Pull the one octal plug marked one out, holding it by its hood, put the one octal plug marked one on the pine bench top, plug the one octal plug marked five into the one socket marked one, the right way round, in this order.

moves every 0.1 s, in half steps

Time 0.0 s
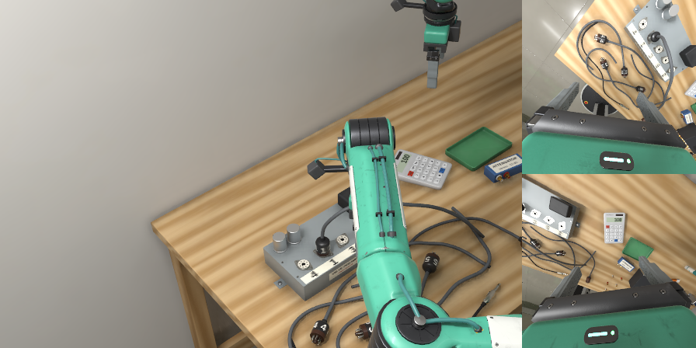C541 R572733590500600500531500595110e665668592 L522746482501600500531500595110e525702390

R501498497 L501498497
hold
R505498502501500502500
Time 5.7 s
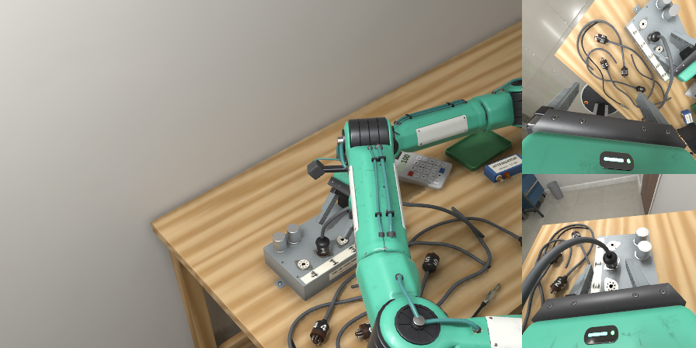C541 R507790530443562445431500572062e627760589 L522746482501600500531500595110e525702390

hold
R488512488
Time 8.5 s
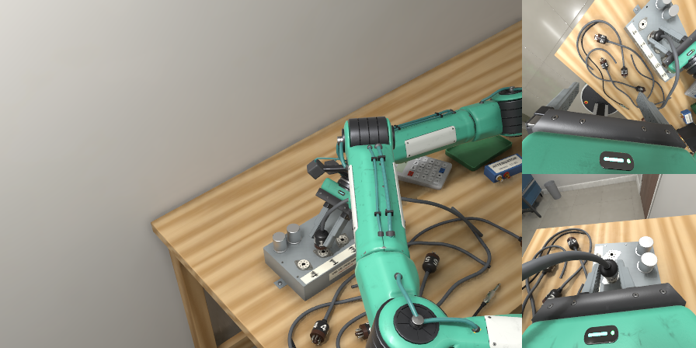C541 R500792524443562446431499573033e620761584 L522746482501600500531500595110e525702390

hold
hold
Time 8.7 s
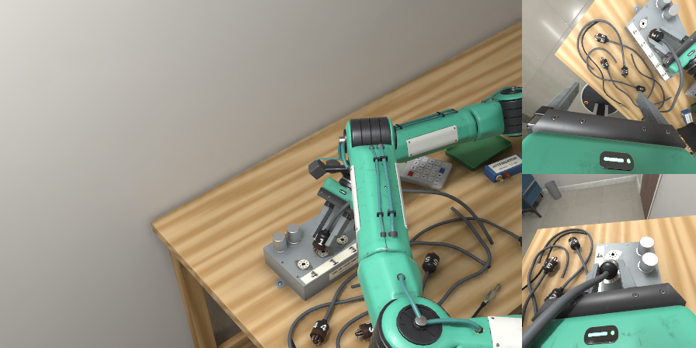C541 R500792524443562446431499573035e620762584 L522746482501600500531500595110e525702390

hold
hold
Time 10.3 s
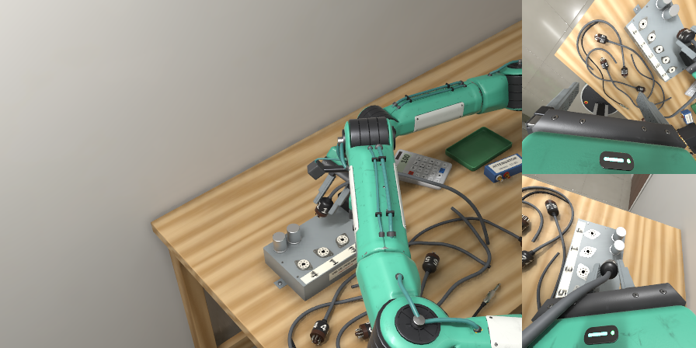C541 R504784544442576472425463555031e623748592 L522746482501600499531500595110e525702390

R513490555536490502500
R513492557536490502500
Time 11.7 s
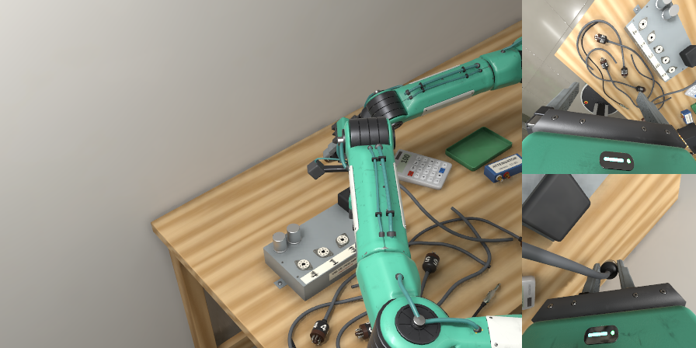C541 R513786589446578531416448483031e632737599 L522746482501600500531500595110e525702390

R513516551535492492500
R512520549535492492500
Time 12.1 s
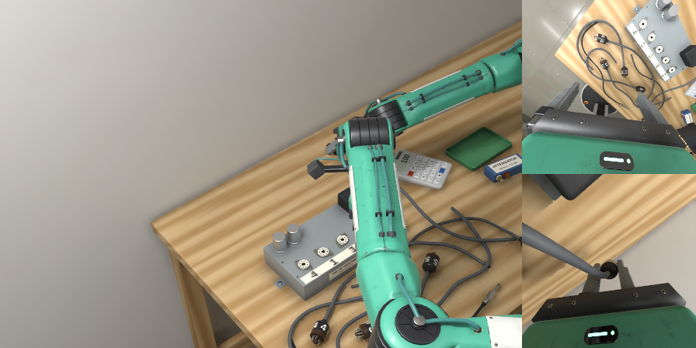C541 R515791600448572547415461465031e633737599 L522746482501600500531500595110e525702390

R512528545534492488500
R511534541534492488500
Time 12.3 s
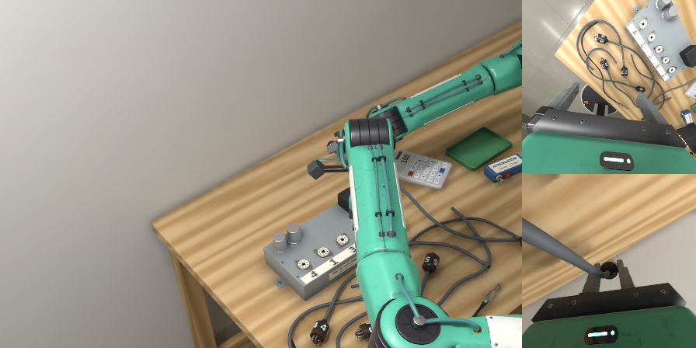C541 R517795606450568554414471458031e632738599 L522746482501600499531500595110e525702390

R509538537534492488500
R510542533534494488500
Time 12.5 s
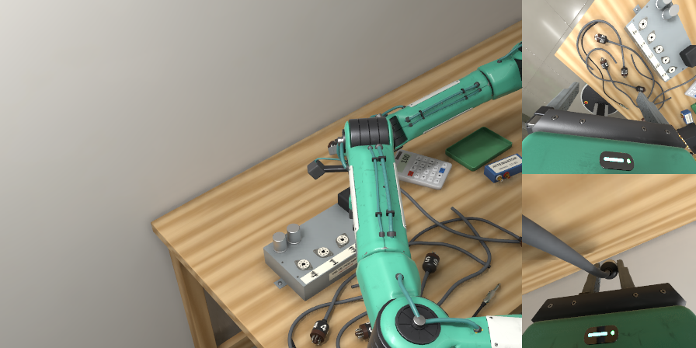C541 R517799610451562561415481452031e631740598 L522746482501600500531500595110e525702390

R507542527531494487500
R507536521528494488500
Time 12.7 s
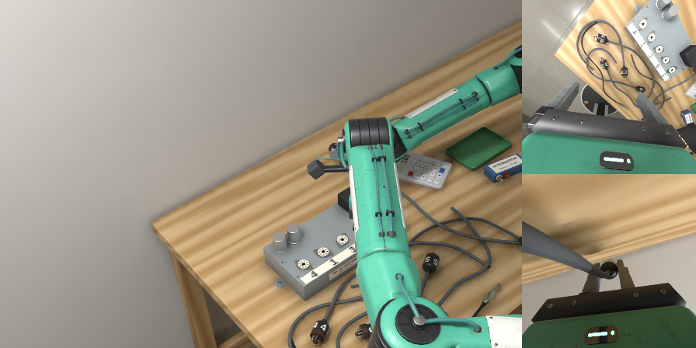C541 R518804614453557567415491448031e630742597 L522746482501600499531500595110e525702390

R505530513522496491500
R503524503e480510489
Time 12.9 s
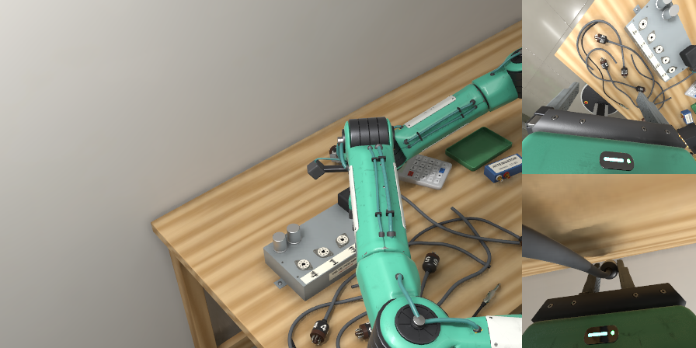C541 R519808616454553571416499446031e628744596 L522746482501600499531500595110e525702390

R502518499504500498500
R501508497
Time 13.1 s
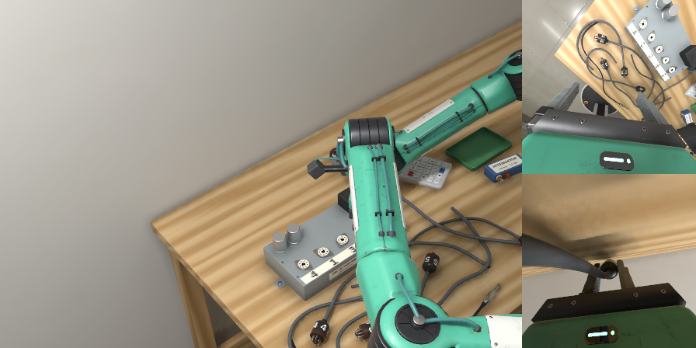C541 R519811616454552572416500446031e627744595 L522746482501600500531500595110e525702390

hold
hold
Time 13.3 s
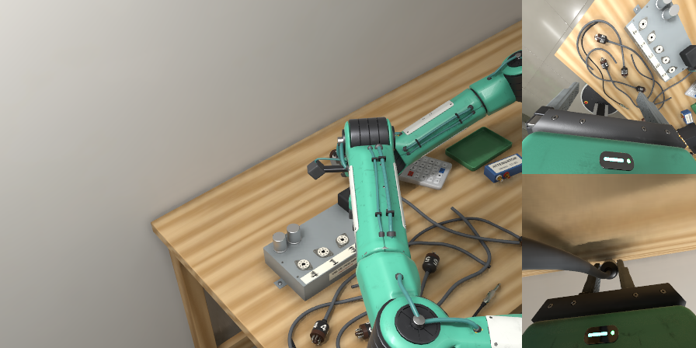C541 R519811616454552572416500446031e627744595 L522746482501600499531500595110e525702390

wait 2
R501496497
R499494498
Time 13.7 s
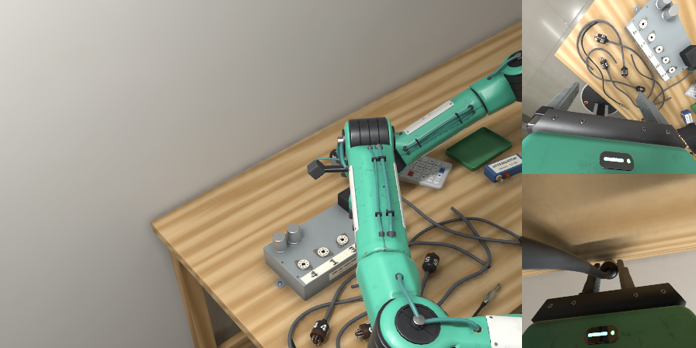C541 R519811616454552572416500446031e627744595 L522746482501600499531500595110e525702390

hold
R501496497
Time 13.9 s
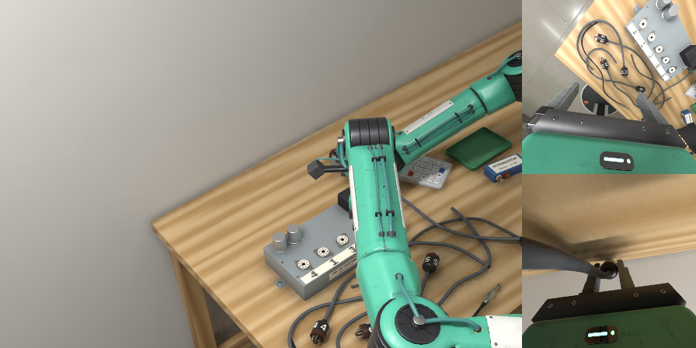C541 R518811616454552572416500446031e627744595 L522746482501600499531500595110e525702390

hold
hold
R501504497
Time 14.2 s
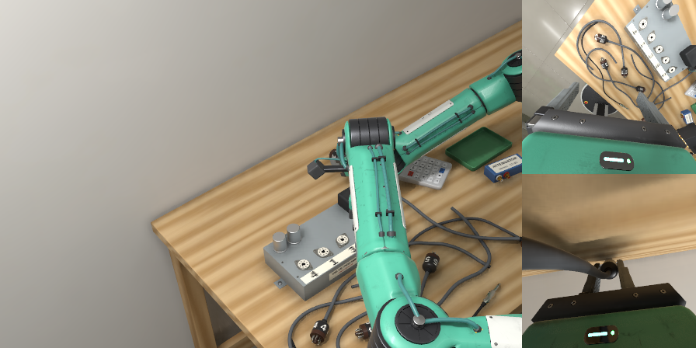C541 R518811616454552572416500446031e627744595 L522746482501600499531500595110e525702390

R501510497500500500523
hold
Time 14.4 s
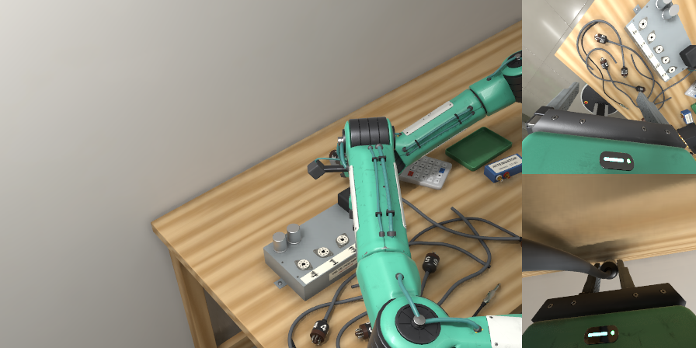C541 R518812616454552572416500446032e626745594 L522746482501600500531500595110e525702390

hold
hold
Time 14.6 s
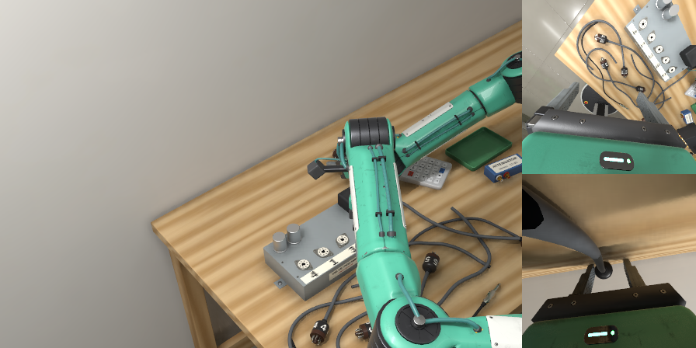C541 R518813616454552572416500446054e626745594 L522746482501600499531500595110e525702390

hold
hold
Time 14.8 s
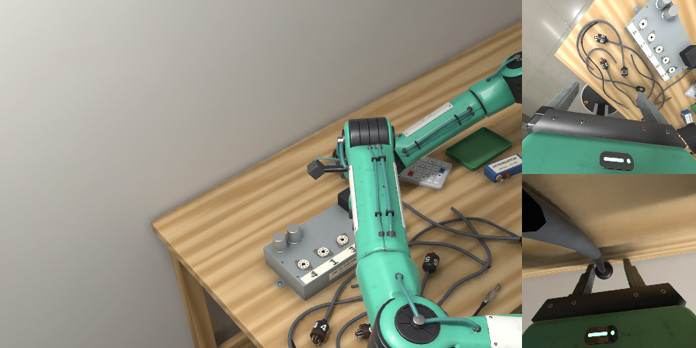C541 R518813616454552572416500446054e626745594 L522746482501600499531500595110e525702390

R508470483
R518446471498502501500
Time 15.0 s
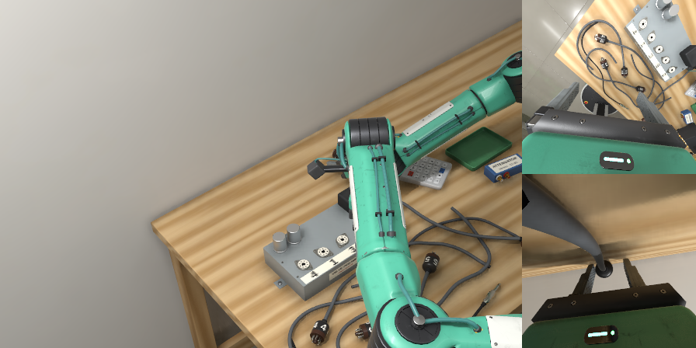C541 R519811615454552572416500446054e627744595 L522746482501600499531500595110e525702390

R531446470494506500500
R544458471491510499500
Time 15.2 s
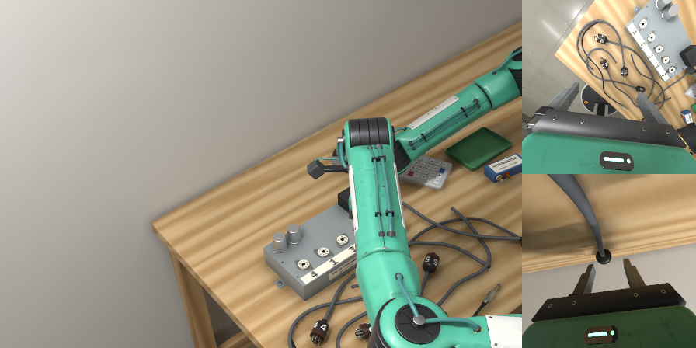C541 R521806612455553572415499447054e630742597 L522746482501600499531500595110e525702390

R557460461487516499500
R569458447484520498500
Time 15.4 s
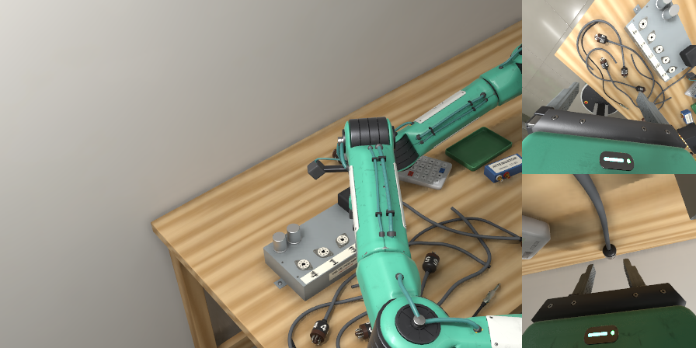C541 R528801607459557571412497453054e634740598 L522746482501600499531500595110e525702390

R570462434482522499500
R566468424482524499500e504488505
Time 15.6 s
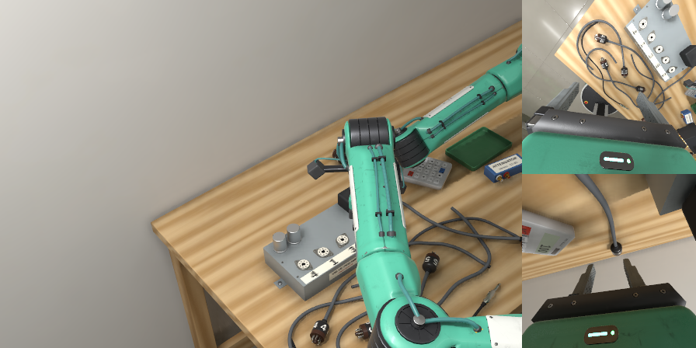C541 R536796600465562570409494460054e637739600 L522746482501600499531500595110e525702390

R563474417484524498500
R557480413486524497500
